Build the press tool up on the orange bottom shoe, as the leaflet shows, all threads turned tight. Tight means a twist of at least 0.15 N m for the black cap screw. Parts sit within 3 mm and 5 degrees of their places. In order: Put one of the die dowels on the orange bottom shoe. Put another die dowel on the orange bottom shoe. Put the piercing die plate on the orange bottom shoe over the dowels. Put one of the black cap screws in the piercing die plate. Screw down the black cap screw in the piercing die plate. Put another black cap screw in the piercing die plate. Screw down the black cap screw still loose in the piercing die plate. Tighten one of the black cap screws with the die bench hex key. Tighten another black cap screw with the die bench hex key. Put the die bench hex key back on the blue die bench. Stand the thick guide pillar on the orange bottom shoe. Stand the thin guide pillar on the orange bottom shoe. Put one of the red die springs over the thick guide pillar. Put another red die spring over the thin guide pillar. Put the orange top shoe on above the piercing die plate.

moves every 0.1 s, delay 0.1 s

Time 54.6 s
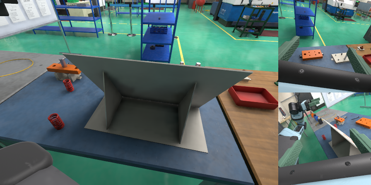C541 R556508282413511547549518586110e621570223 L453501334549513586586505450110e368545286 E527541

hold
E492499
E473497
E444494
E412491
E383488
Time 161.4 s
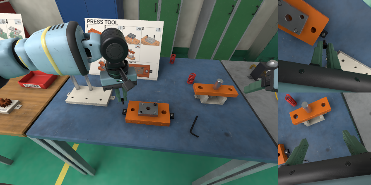C546 R596565313514584553596500473080e641550238 L487591326500600500405500468011e414537302 E507546

L532502490500450500500e526494505
L530504490500452499500
L524505492500459499500
L512505496500477500500
hold
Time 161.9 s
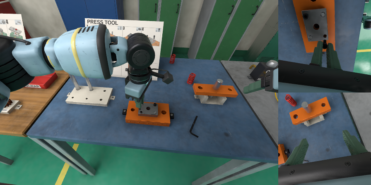C546 R596565313514584553596500473080e641550238 L503592321501600500459500409011e428536305 E507546

L500500500
hold
L500501500
L500506500
L499510500
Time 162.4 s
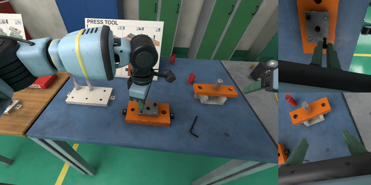C546 R596565313514584553596501473080e641550238 L504593321500600500471500404011e428536305 E507546

L500510500
L500509500
L500509500
L500509500
L500508500
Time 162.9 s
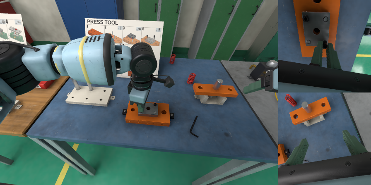C546 R596565313514584553596501473080e641550238 L504598321500600500471500404011e428539306 E507546

L500507500
hold
L500501500
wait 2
L500501500500522500500e499496500
L500501500500544500500
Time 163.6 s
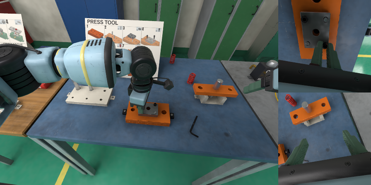C546 R596565313514584553596501473080e641550238 L504600321500600500471500404011e428541306 E507546

L500501500501553501500
L500501500501554501500
L500501500500555500500e500501500
L500501500500555500500
L500501500500554500500
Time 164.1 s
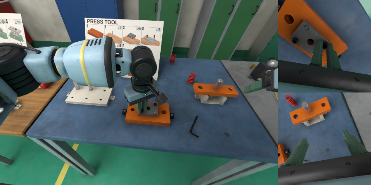C546 R596564313514584553596501473080e641550238 L504600321500600501410500456011e428540306 E507546

L500501500500554501500e501500500
L500501500500554501500
L500501500501554500500
L500501500501553500500e499500500
L500501500500554501500
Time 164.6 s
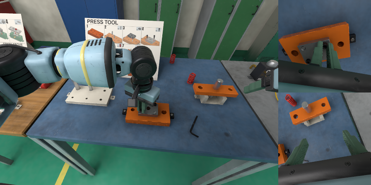C546 R596565313514584553596501473080e641550238 L504600321501600500421500561011e428541306 E507546

L500501500500555501500
L500501499500554500500e500500500
L500501499501554500500
L500501499501554500500
L500501499500554501500e501501500
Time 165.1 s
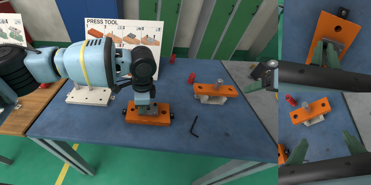C546 R596564313514584553596501473080e641550237 L504600320501600500509500600011e428541306 E507546

L500501499500554501500
L500501499500554500500
L500501499500554500500e499500500
L500501499500554500500
L500501499500554500500
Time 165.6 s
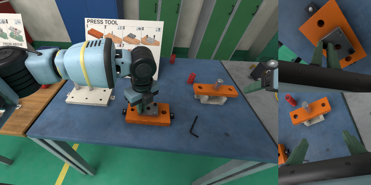C546 R596565313514584553596500473080e641550237 L504600321501600500589499546011e428541306 E507546

L500501500500554500500e500500500
L500501500501554501500
L500501500501555501500
L500501500500550500500e500500500
L500501500500531500500
